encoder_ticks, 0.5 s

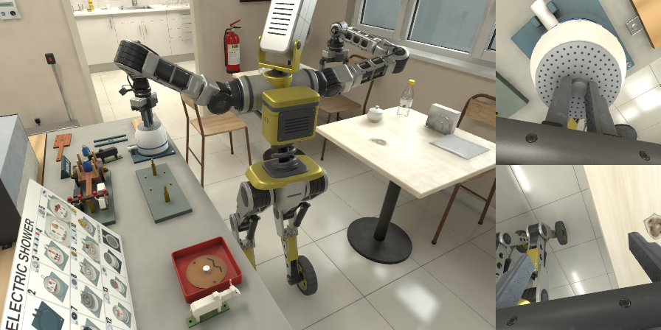R joints 32 103 -8 119 -68 105 -153, 287 -404 241, 0 0 -100, 0 -100 0, 110. L joints 8 124 -26 114 117 -63 54, 309 459 134, 0 0 -100, 73 -68 0, 17. Torso joints 390. Base. Camera -966 480 697, 79 -29 -54, -34 -94 -1
2410,3218,1953,3398,1272,3245,308,110,2136,3459,1749,3344,3381,1326,2663,17,390,0,0,2048

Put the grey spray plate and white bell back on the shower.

2413,3218,1949,3399,1272,3243,308,110,2227,3366,1740,3343,3299,1229,1985,0,390,0,0,2048
